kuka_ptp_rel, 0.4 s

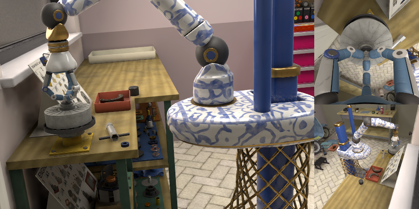R joints 16 35 44 89 -26 67 -163, 542 117 951, 0 0 -100, -96 -27 0, 14, tips 0 -15 132, 13 7 132, -13 7 132. Torso joints 478. Camera 325 1209 1225, -5 -96 -28, -99 8 -7

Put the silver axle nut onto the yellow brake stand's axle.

PTP_REL {A1 -0.69, A2 -0.42, A3 -1.09, A4 0.20, A5 0.78, A6 -0.34, A7 4.57}
GRIP(0.0)
SET_index({index_x -1.6, index_y -1.7, index_z -2.0})
